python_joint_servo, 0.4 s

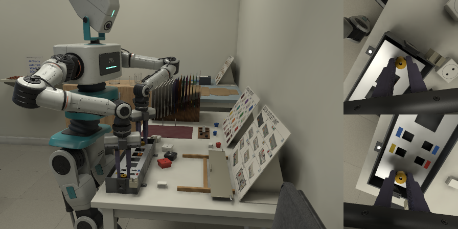R joints 67 74 -89 119 -106 75 -71, 358 -337 55, 0 0 -100, 89 46 0, 24. L joints 85 14 -110 118 76 -74 69, 291 21 56, 0 0 -100, 61 79 0, 24. Torso joints 392. Base. Camera 822 -1288 579, -27 93 -26, 96 28 1
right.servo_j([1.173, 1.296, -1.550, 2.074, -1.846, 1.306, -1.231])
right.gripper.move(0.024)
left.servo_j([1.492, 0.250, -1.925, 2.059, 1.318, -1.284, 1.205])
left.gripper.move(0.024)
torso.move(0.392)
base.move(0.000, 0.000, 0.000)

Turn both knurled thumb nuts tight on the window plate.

right.servo_j([1.165, 1.294, -1.538, 2.070, -1.845, 1.312, -0.400])
right.gripper.move(0.013)
left.servo_j([1.554, 0.224, -1.982, 2.054, 1.349, -1.214, 0.380])
left.gripper.move(0.014)
